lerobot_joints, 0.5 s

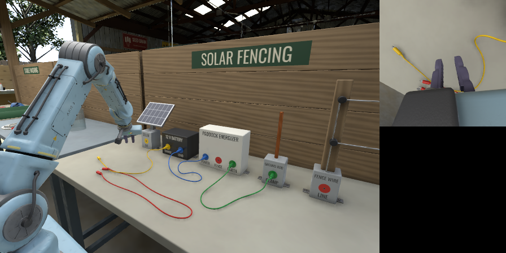R joints -18 35 14 98 -10 27 -20, 585 304 113, 31 30 -90, 69 -72 0, 21. Torso joints 499. Base. Camera 12 -487 427, 79 55 -25, 57 -82 0
{"j1.pos": -18.0, "j2.pos": 34.8, "j3.pos": 14.3, "j4.pos": 98.0, "j5.pos": -10.1, "j6.pos": 26.6, "j7.pos": -19.7, "grip.pos": 30, "t1.pos": 499.3, "forward.pos": 0.0, "left.pos": 0.0, "turn_left.pos": 0.0}

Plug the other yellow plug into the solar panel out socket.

{"j1.pos": -18.7, "j2.pos": 36.0, "j3.pos": 25.0, "j4.pos": 101.6, "j5.pos": -12.1, "j6.pos": 25.5, "j7.pos": -29.8, "grip.pos": 30, "t1.pos": 499.3, "forward.pos": 0.0, "left.pos": 0.1, "turn_left.pos": 0.0}
